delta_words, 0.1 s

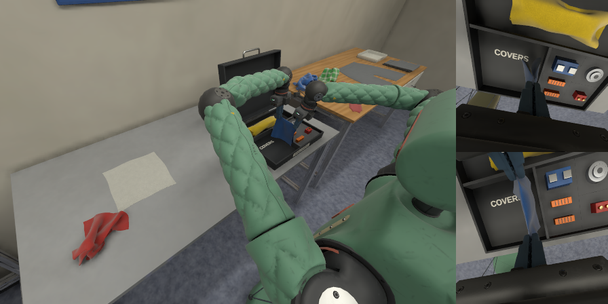R 369 603 838, -11 98 13, 77 0 64, 3. L 299 601 924, 11 99 -13, 77 0 64, 2. Base. Camera 772, 3 69 72, 100 -4 0

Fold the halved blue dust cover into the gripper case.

R right 7 down 13 away 6 close 3 L right 6 down 14 away 5 tipaway 0 close 2 B500500500
